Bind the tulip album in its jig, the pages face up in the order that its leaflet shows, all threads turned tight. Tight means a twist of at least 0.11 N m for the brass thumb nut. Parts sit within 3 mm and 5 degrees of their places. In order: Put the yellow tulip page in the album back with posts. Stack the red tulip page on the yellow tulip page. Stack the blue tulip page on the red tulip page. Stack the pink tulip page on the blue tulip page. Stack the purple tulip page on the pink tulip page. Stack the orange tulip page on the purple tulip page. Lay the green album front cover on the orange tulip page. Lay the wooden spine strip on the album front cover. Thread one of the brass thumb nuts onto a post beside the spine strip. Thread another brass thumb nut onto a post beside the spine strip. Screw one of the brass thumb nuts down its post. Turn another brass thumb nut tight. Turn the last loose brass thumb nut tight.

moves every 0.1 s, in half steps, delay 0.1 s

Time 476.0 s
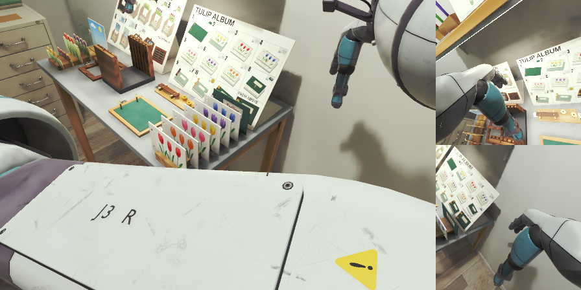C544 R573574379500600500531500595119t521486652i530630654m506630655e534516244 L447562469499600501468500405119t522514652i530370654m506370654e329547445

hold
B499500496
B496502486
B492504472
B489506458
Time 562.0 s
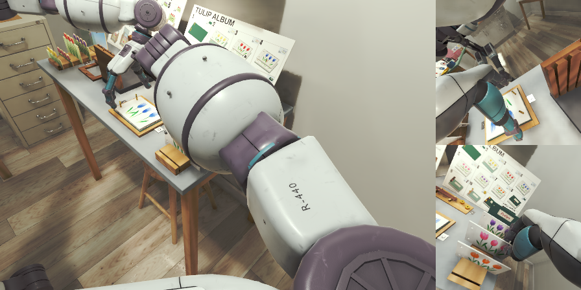C544 R498605382499600499568501573000t521549652i533568654m509567654e530549257 L435621437508600504568491573119t521514652i530375655m505370654e344558451

R487414530483500516500e487450547 L509434485525500478500e469466498
R483424542476500521500t501513496i499493498e484456565 L508438488527500477500
R479446548473500524500e480468585 L508438488527500476500
R476478551472500527500e479486589 L509438485527502476500
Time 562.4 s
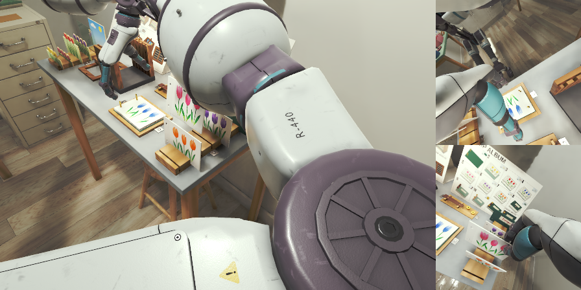C544 R493589389485597484566522571000t521549653i533568655m509567654e527540271 L438607435525594525564465568119t521514652i530373654m505370654e337551450

R476504551472500527500e479498587 L509438485527502477500
R477518549473500524500e478514590 L512440486525500478500
R477520549473500524500e474518592 L510446487524500479500
R476520550473500524500e471518589 L505458491517500484500
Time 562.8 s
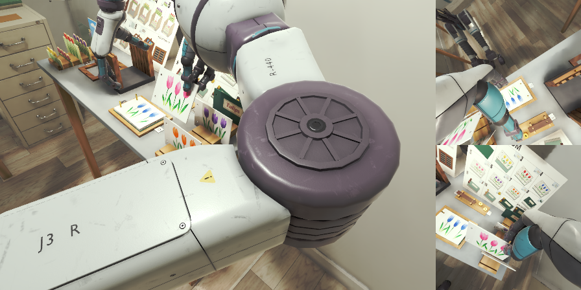C544 R487591399466587464559549564000t521549653i533568655m509567654e522542291 L440593432540581542557442559119t521514652i530373654m505370654e332546449

R475520552473500524500e466522588 L502472495512500488500
R473522553476500525500e462526590 L501486497
R470526552475500524500
R466520552481500517500
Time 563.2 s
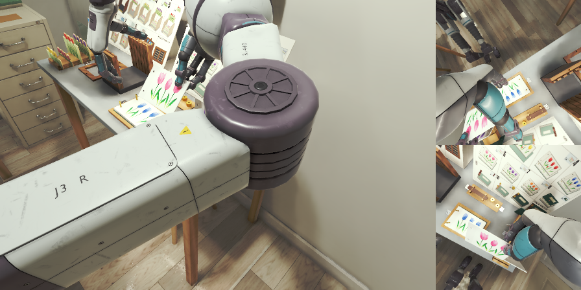C544 R481595410451570449548571552000t521549653i533568655m509567654e513547310 L441589432544577547553436555119t521514652i530373654m505370654e331544449

R458518550489500509500
R459510541495500504500
R465508530 L499498498
R481504517
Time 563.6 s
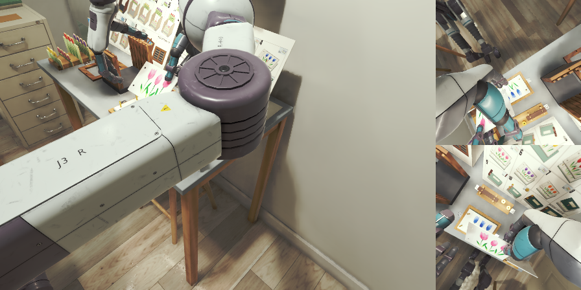C544 R472598419448565444544576547000t521549653i533568655m509567654e506551322 L441589432544577547553436555119t521514652i530373654m505370654e331544449

Re496494506
hold
hold
hold
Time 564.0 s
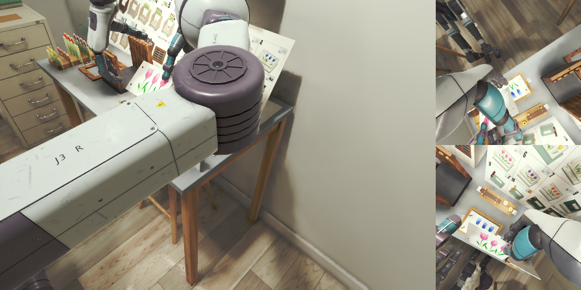C544 R472598419448565445544576548000t521549653i533568655m509567654e505550323 L441589432544577547553436555119t521514652i530373654m505370654e331545449

hold
L507518491497498499500
L513534479493496499500
L517542478491496499500
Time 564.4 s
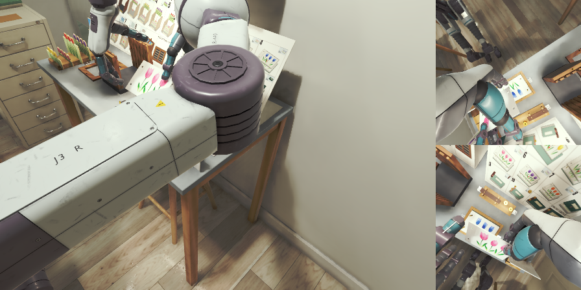C544 R471598419448565445544576548000t521549653i533568655m509567654e505550323 L442593429544578545552437558119t521514652i530373654m506370654e332546449

L516542482492496501500
L515536494
L513528505e512504502
L513522510e507502501
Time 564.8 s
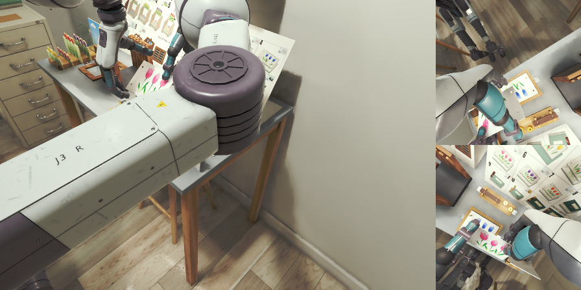C544 R472598419448565445544576548000t521549653i533568655m509567654e505550323 L446601428542580544552440561119t521514652i530373654m506370654e336549450

L511518511e503502501
L505514507
hold
hold
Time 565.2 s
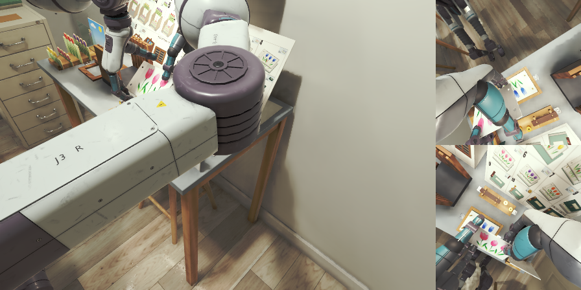C544 R472598419448565445544576548000t521549653i533568655m509567654e505550323 L447603429542580543552439561119t521514652i530373654m506370654e337549450

Lt500497501i500502500m500504500
Lt500493501i500506500m500507500
Lt500490501i500508500m500510500
Lt500489501i500507499m500511500
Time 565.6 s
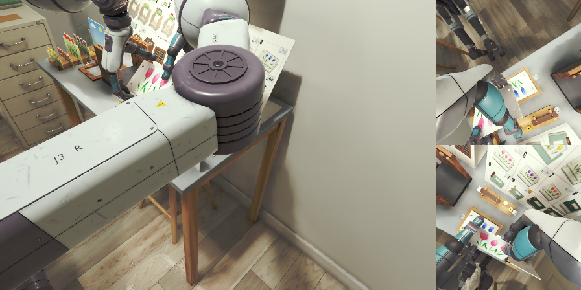C544 R472598419448565445544576548000t521549653i533567655m509568654e505550323 L447603429542579543551439561108t521507653i530380655m506377654e336549450

Lt500495500i500494499m500505500
Lt501500500m500505500
Lt500496501i500504500m500501500
Lt500491501i500512501m500502500
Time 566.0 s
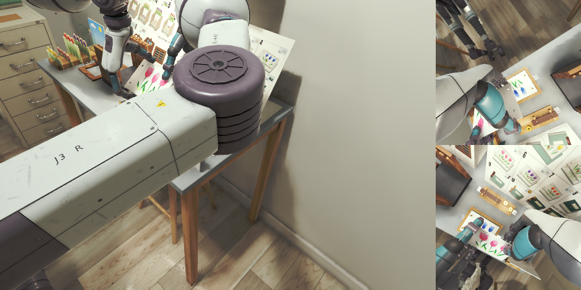C544 R472598419448565445544576548000t521549653i533567655m509568654e505550323 L447603429543579543552439561104t522503653i530377655m506382654e336549450

Lt500486501i500513501m500503500
Lt500488501i500507501m500504500
Lt500488501i500508501m500505500
hold
Li500509501
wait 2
Rt500507498i500497499m500497499
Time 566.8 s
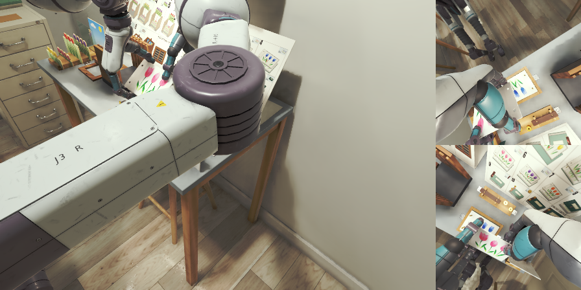C544 R472598419448565445544576548000t521547653i534568655m509568654e505550323 L447603429542579543551439561097t521501653i530382655m506384654e336549450

Rt500499500i500499500m500499500
Ri500501500m500501500
hold
Rt500500499i500501500m500501500
Rt500499500i500502500m500501500
Rt500495500i500506500m500505500
Rt500494500i500506500m500506500
hold
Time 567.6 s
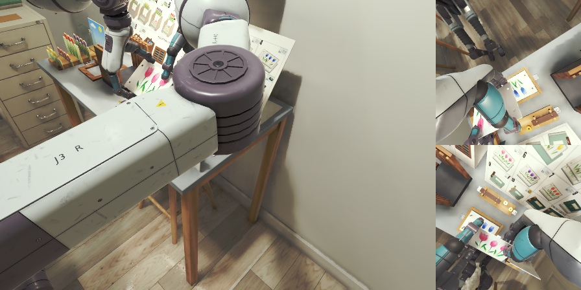C544 R472598419448565445544576548007t521544653i534572655m509572654e505550323 L447603429542579543551439561097t521501653i530382655m506384654e336549450

hold
L492506497
L476518491
R510500493 L465528489497500503500
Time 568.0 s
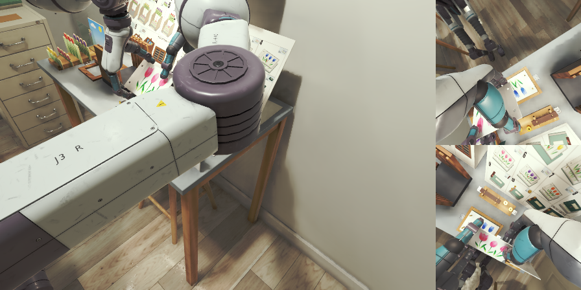C544 R472598419448565445544576548014t521541653i534575655m509575654e505550323 L446604429542579544551439561097t521501653i530382655m506384654e334550450

R526496480 L463534494492502508500
R543494469502500499500 L473532503487502514500
R552496465507500495500 L486526513480502519500
R555498466512500488500e535484444 L495522519477502523500
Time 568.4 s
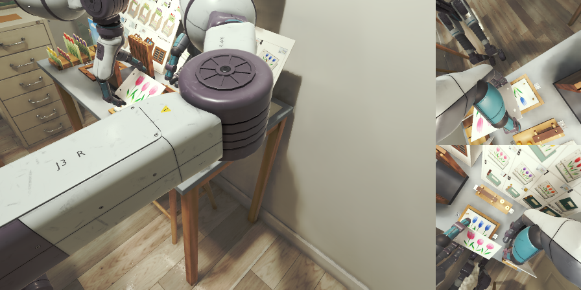C544 R478597415449566446545575549014t521541653i534575655m509575654e510550316 L439611428537585537556448564097t521501653i530382655m506384654e332554450

R549498468520500481500 L497522523478502525500
R544500470525500476500 L494522522480502524500e532500504
R542502471527500476500 L492524521480502524500
R541502474528500475500 L494522522479502522500
